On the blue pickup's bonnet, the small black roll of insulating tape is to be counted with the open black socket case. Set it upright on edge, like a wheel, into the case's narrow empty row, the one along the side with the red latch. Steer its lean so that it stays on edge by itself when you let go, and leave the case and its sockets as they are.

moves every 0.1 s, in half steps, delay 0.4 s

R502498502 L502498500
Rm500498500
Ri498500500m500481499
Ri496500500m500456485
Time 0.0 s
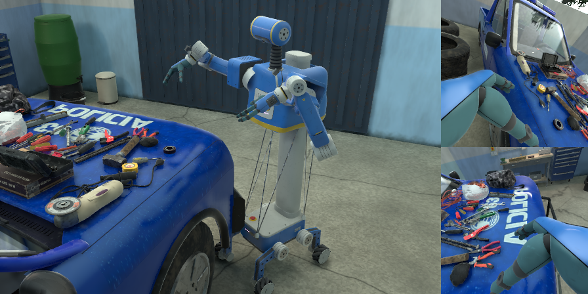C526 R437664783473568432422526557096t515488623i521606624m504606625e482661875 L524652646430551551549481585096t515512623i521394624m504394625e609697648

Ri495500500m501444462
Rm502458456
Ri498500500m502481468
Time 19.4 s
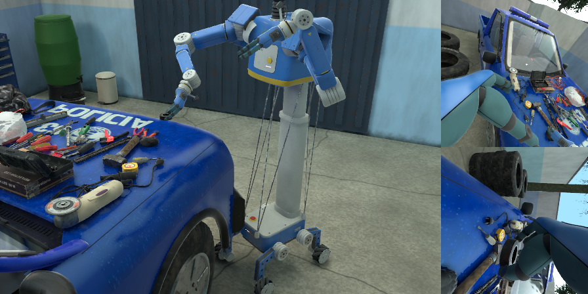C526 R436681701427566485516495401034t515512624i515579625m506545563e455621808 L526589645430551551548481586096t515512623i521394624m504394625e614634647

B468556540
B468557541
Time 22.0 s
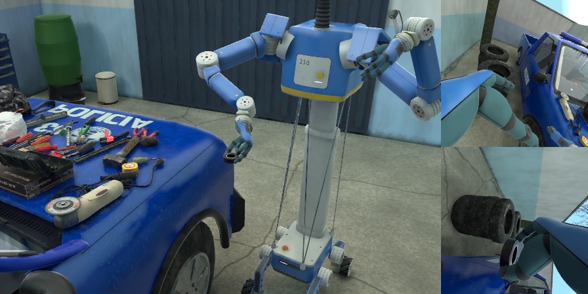C526 R505680590437566459551495414034t514512624i515579625m506545563e479621693 L608588571416551522514481597096t515512623i521394624m504394625e685634601

B572497517
B571497516
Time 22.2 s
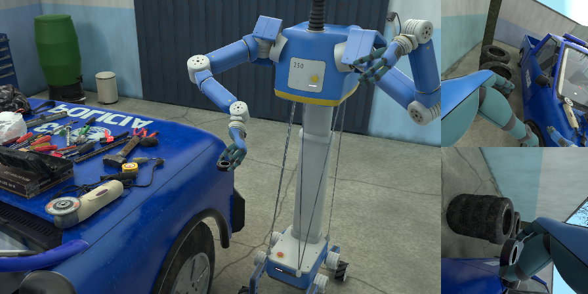C526 R499680574438566458553495415034t514512624i515579625m506545563e470621676 L603588558416551519511481598096t515512623i521394624m504394625e679634590

B569497515
B565498515
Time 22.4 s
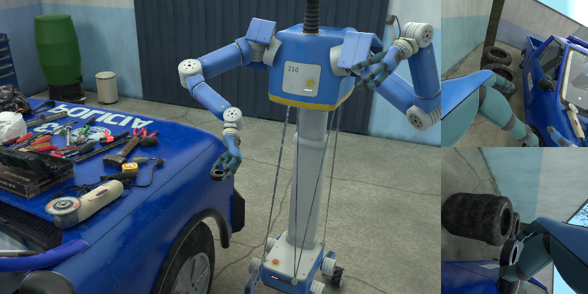C526 R494680558439566456555496417034t514512624i515579625m506545563e462621660 L598589544415550517509481598096t515512623i521394624m504394625e673634579

B560498514
B557498513
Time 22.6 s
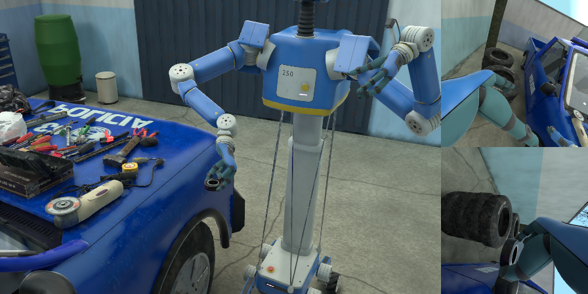C526 R490681546440566455557496418034t514512624i515579625m506545563e459621652 L595589535415551516507481598096t515512623i521394624m504394625e670634574

B550498512
B545498510
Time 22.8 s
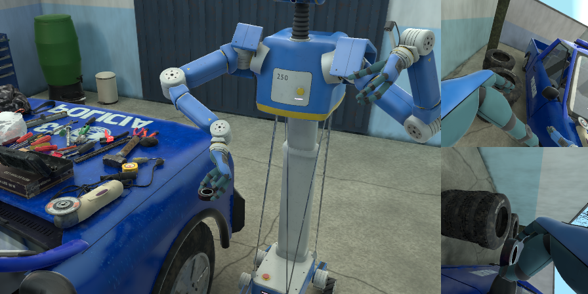C526 R484680528441566453559496419034t514512624i515579625m506545563e449621629 L589589520415551514504481598096t515512623i521394624m504394625e663634558

B538498509
B531498507
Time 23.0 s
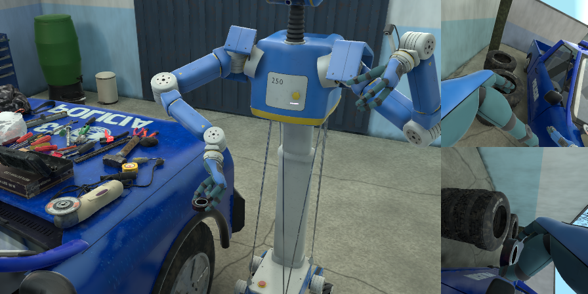C526 R482681518442566452560496420034t514512624i515579625m506545563e446621622 L586589511415551512503481598096t515512623i521394624m504394625e661634553

B524499506
B517499504
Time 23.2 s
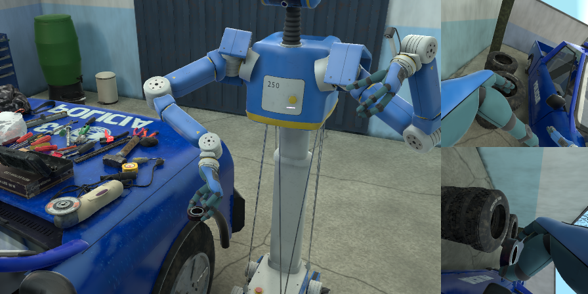C526 R478681504443566451562496422034t514512624i515579625m506545563e439621606 L583589499414551510500481598096t515512623i521394624m504394625e656634542

B509500502
hold
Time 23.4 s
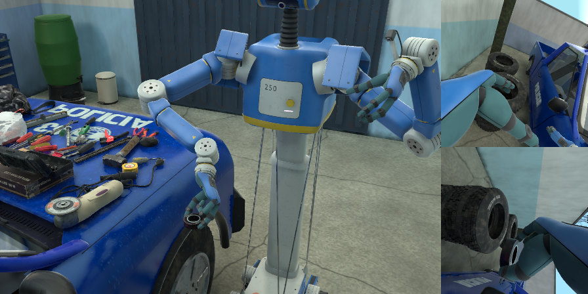C526 R477681498444566451563496422034t514512624i515579625m506545563e438621601 L582589494414551510500481598096t515512623i521394624m504394625e655634539

hold
hold
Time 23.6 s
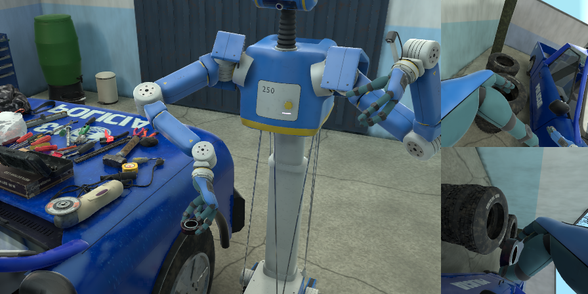C526 R475681492444566450564496423034t514512624i515579625m506545563e435621594 L580589489414551509499481598096t515512623i521394624m504394625e653634534

hold
hold
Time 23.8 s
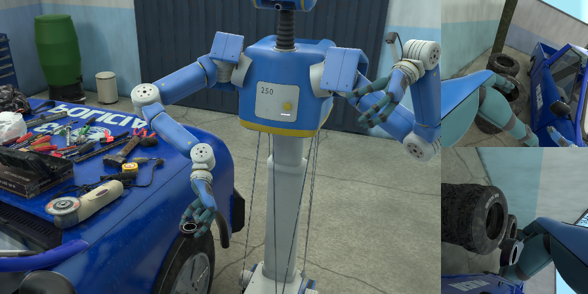C526 R475681490444566450564496423034t514512624i515579625m506545563e435621593 L580589487414551509498481598096t515512623i521394624m504394625e652634533

hold
R473494504493504494500
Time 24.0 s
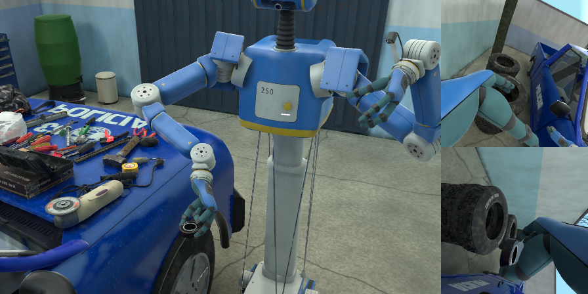C526 R475680491444566450564496423034t514512624i515579625m506545563e435621593 L581589488414550508498481598096t515512623i521394624m504394625e652634533

R447490511486510487500
R424486521481514482500
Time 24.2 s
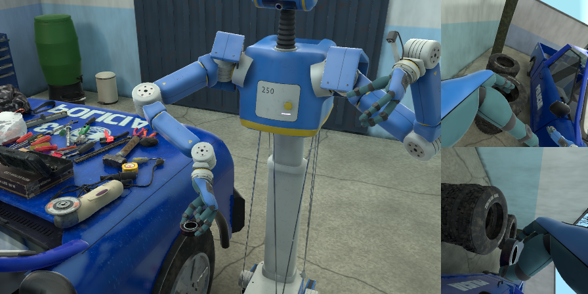C526 R476680491444566450564495423034t514512624i515579625m506545563e435621593 L581588489414550508498481598096t515512623i521394624m504394625e652634533

R415484525478516479500
R406484531476518477500
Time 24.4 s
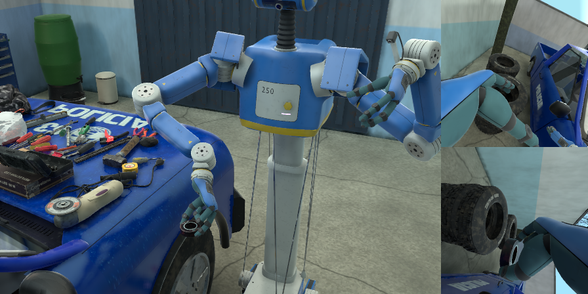C526 R475680490444566450564495423034t514512624i515579625m506545563e434622594 L581589488414550508498481598096t515512623i521394624m504394625e652634533

R405486535477518475500e481520582
R404486541477518475500
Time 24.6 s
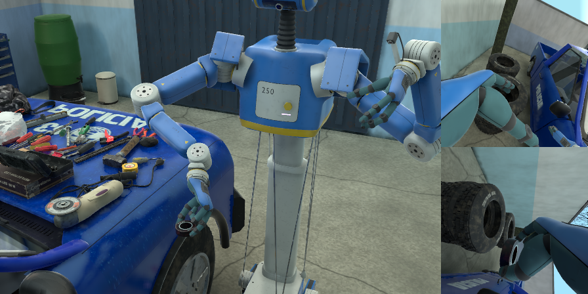C526 R469679491446566449560488421034t514512624i515579625m506545563e431624601 L581589488414550509498481598096t515512623i521394624m504394625e652634533

R407486546477518475500t502517498
R411486553477520475500
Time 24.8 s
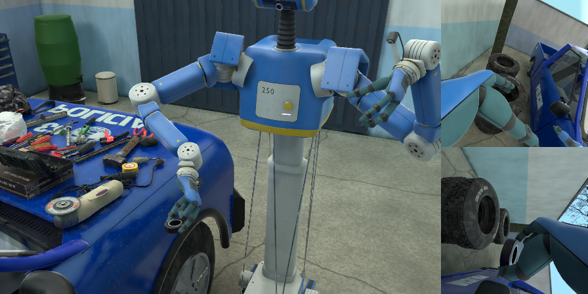C526 R462678493447566447555479419034t514512624i515579625m506545563e430625605 L581589488414550508498481598096t515512623i521394624m504394625e652634533

R414486558477520473500
R417486564479520473500e507524583
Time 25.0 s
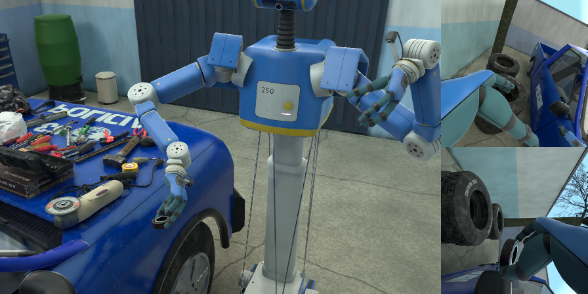C526 R453677496450567445548468418034t514512624i515579625m506545563e428627613 L580588488414550508498481598096t515512623i521394624m504394625e652634533

R419488567479520473500e510522578
R423488568479522473500
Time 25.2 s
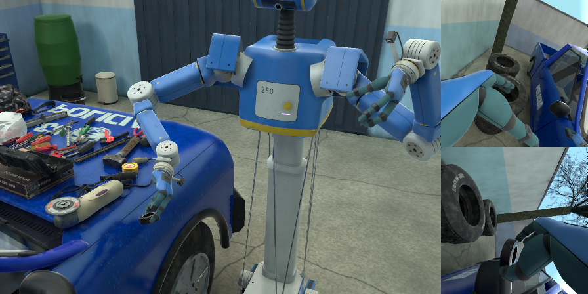C526 R441676501453567442537455418034t514512624i515579625m506545563e426631627 L580589488414551508498481598096t515512623i521394624m504394625e652634533

R426490570481522474500
R430490573481522474500
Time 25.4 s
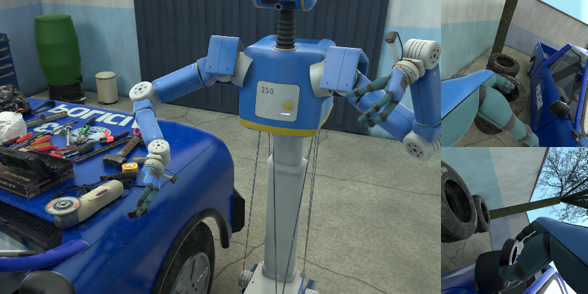C526 R434675506455567441528448420034t515512624i515579625m506545563e427632632 L580589488414550508498481598096t515512623i521394624m504394625e652634533

R431490575481522472500
R433492578481522472500
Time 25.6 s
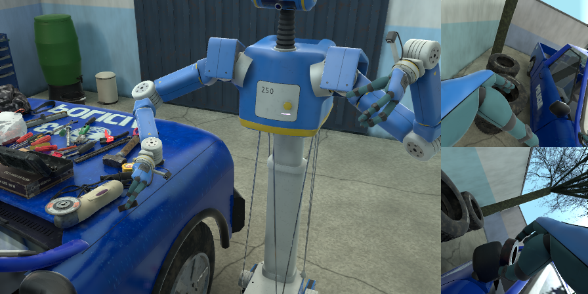C526 R424673514458567439514438423034t515512624i515579625m506545563e428635645 L580589488414550508498481598096t515512623i521394624m504394625e652634533

R432490580483524472500e530516560
R436492581483524472500e531512558
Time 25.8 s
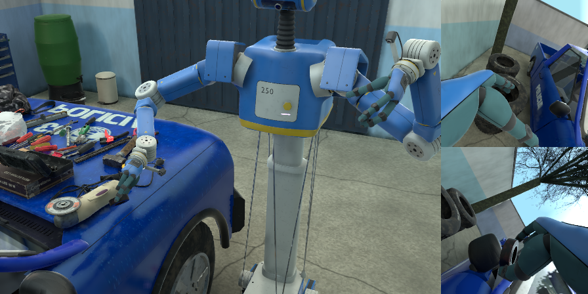C526 R416673521460567438502433426034t515512624i515579625m506545563e431638652 L580589488414551508498481598096t515512623i521394624m504394625e652634533

R438492581483524472500e530508553
R440496583485524472500
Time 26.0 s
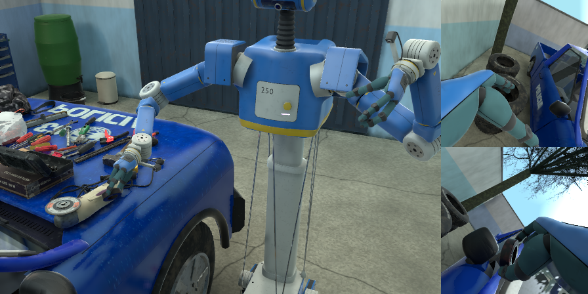C526 R409672529462567436489429431034t515512624i515579625m506545563e434641660 L580589488414551508498481598096t515512623i521394624m504394625e652634533

R442494584485524474500
R445494585485524474500
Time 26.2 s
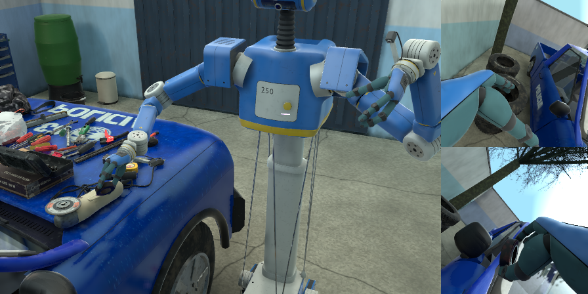C526 R402671537464567436477427436034t515512624i515579625m506545563e437642666 L580588489414551508498481598096t515512623i521394624m504394625e652634533

R445494587485526472500
R445494587487526473500
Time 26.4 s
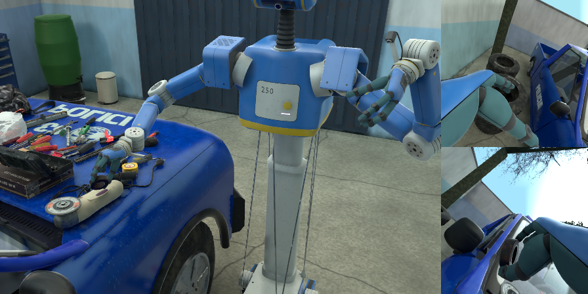C526 R397671543465567435467426441034t515512624i515579625m506545563e439642669 L580589488414551508498481598096t515512623i521394624m504394625e652634533

R447496587487526473500
R447498587487526473500e513476535
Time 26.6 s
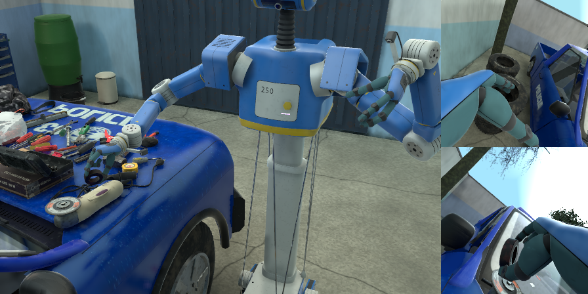C526 R389671554467567434452427450034t515512624i515579625m506545563e444643676 L580589488414551508498481598096t515512623i521394624m504394625e652634533

R447498587487526473500e510472533
R447498587487526473500e508470530
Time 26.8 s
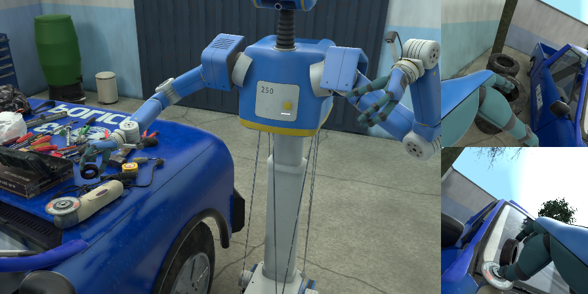C526 R383670562467567434441431459034t515512624i515579625m506545563e446642681 L580589488414551508498481598096t515512623i521394624m504394625e652634533

R449500587487526473500e506468528
R449500587487526475500e503466525
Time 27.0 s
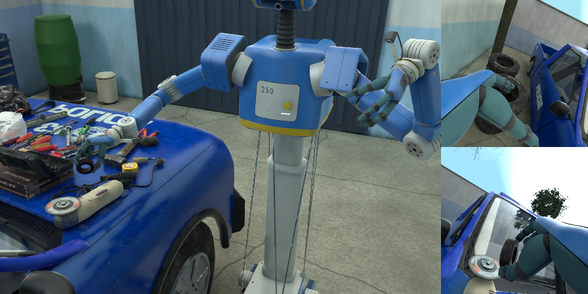C526 R379670569468568434433434465034t515512624i515579625m506545563e447641683 L580589488414551508498481598096t515512623i521394624m504394625e652634533

R449500587487526475500e499462522
R447500587489526473500e496460518
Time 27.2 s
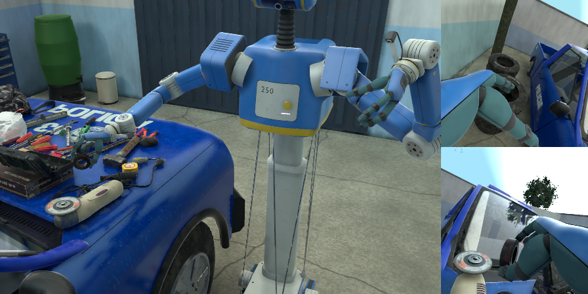C526 R372671580469568433422442477034t515512624i515579625m506545563e449636688 L580589488414551508498481598096t515512623i521394624m504394625e652634533

R445502587489528473500e493456513
R445504587489528473500e487454505
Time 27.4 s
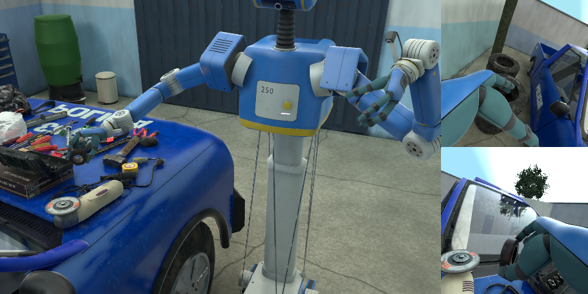C526 R366671589470568433415449487034t515512624i515579625m506545563e449633691 L580588488414551508498481598096t515512623i521394624m504394625e652634533

R444506582489528475500e485454501
R442508580489528475500e475448491
